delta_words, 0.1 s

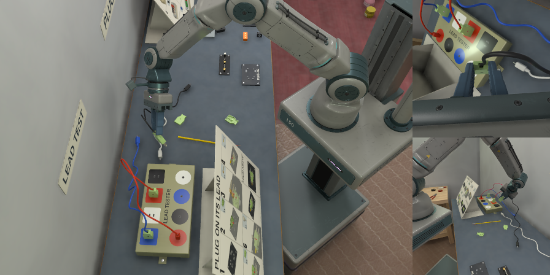R -161 1072 719, -5 73 -69, -54 56 63, 20. Base. Camera 1238, 0 84 54, 100 1 0

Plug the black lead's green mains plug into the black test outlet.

R left 3 down 2 near 13 tipaway 1 ccw 7 tipleft 6 close 19 B500500500
